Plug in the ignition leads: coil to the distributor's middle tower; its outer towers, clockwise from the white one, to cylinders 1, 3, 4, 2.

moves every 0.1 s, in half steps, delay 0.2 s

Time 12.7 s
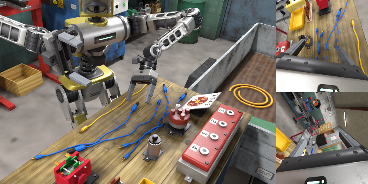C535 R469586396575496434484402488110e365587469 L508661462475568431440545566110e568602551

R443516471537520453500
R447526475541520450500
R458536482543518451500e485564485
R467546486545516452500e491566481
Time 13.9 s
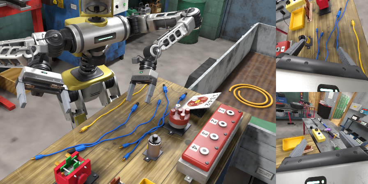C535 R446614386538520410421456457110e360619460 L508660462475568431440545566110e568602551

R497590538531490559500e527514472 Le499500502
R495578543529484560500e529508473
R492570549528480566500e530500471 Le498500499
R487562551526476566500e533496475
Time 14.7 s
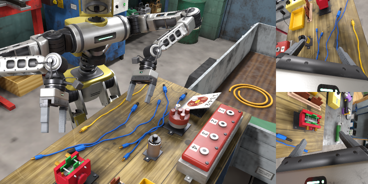C535 R443649400506573432483434427110e370622450 L508661462475568431440545566110e568602551

R469510532520478550500e518484488
R469504526518480545500e515486491
R471502522516482539500e511484494
R475498518514486532500e509486495
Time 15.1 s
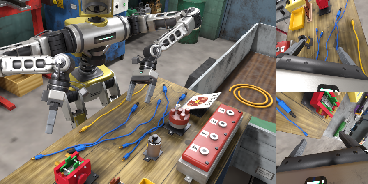C535 R436655410482582446527451417110e375619447 L508661462475568431440545566110e568602551

R478496515513490525500e508486497
R483496510509494519500
R488496508505496513500
hold
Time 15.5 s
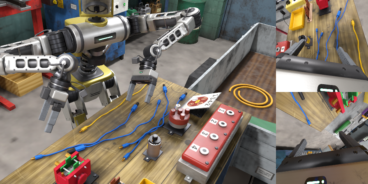C535 R431654413469582451545467417110e377616446 L508660462475568431440545566110e568602551

R499500502501498503500
hold
hold
R498504499 L500504504508496497500
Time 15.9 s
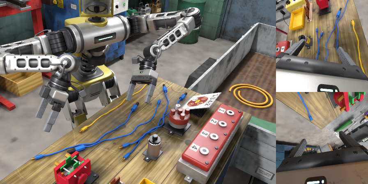C535 R429654415464581453550474417110e377615445 L508661462475568431440545566110e568602551

R498508499501502503500 L502508512518492493500
R496512498502502505500 L500512515526488489500
R494516498504502506500 L501516518531484489500
R494518498504502506500 L501520522533482488500
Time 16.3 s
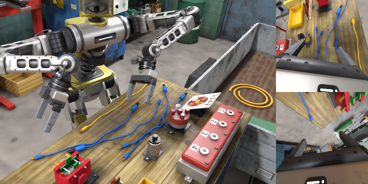C535 R429654415463581453550475417110e377616445 L508661463478571434439543567110e566599550

R494522499504502506500 L502520527534484486500
R492524499504502506500 L501520529536484487500
R492526499504502506500 L501520529535484489500
R493526497503502508500 L500522530533484488500
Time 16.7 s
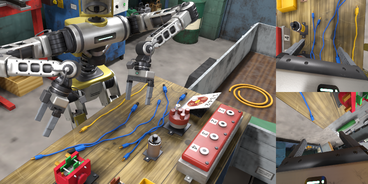C535 R428659414458580456550480416110e379616444 L509665468493588452435532569110e560593543

R493526497501502507500 L499524532534484486500
R493528497504502506500 L498522534534482486500
R493530497504502506460 L498522534533482488460
R493530497504502506460 L498522534533484488460e464502463
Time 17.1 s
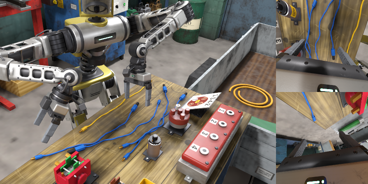C535 R426664414454578459549484414110e380617444 L509670475506597476429521567110e553591536

R493530497502502505460 L498522534534484486460e462504462
R492530499504502506460 L497520532534484486461e464510463
R492528499504502506462 L497522532533484488500
R494528498504502506500 L498520530533484488500
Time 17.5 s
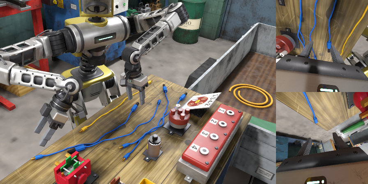C535 R424670413450578462548488413070e381619443 L508674481515599499423513563058e546591528

R494528498504502506500e509498495 L499518528533484488500
R494526499504502506500 L500516526536484487500
R494522499501502507500 L499516523534482486500
R496522500503502508500 L498514521533482488500
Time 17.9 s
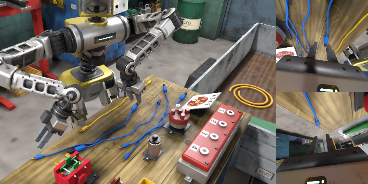C535 R423677413445576465548494412026e383619442 L508679488524593528416505554031e539596521

R496520498504502506500 L497514518533484488500
R498518499503502503500 L499512513528488490500
R499514502503502503500 L499510506521490492500e474528480
L501506503511494494500e482510490
